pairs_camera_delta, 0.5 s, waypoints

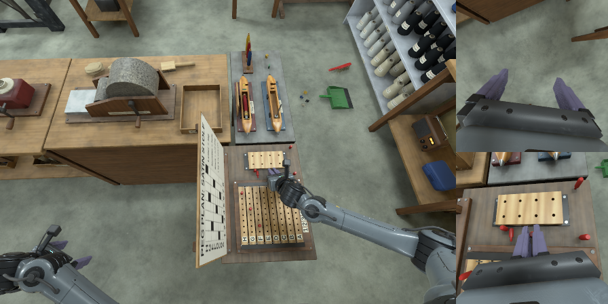R 191 86 884, -12 -28 95, 98 -18 7, 10. L -516 339 688, 3 27 96, 89 43 -15, 94. Base. Head -12 68. Camera 888, 0 -37 -93

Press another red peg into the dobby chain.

R: position x=-25 y=+53 z=-54 rotation rx=-0.1 ry=-2.6 rz=-6.6 grip=-10 | L: position x=+1 y=+0 z=+0 | base forward=+0 left=+0 turn_left=+0.0
